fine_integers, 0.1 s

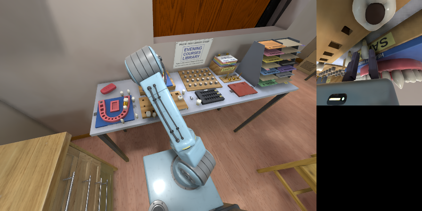R 618 32 963, 29 -17 -94, 52 86 0, 24. Base. Head -14 51. Camera 14 166 1534, 61 -16 -78, -25 -97 0
61816,3234,96292,7520,27070,-1289,2404,0,0,0,-2506,8899

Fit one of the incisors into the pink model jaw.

61820,3235,96319,7639,27040,-1309,1204,1,-1,0,-2506,8899
